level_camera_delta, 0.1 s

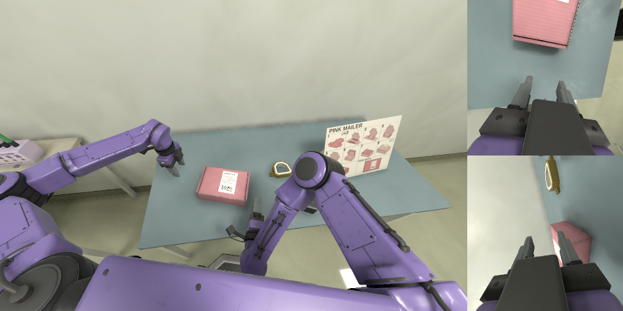R 95 623 236, 17 21 96, -4 98 -21, 50. L -238 568 373, 9 100 -2, -18 0 -98, 50. Base. Camera 750, 0 79 62, 100 0 0

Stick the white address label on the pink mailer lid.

R514493495500500500500 L500500500500500500500
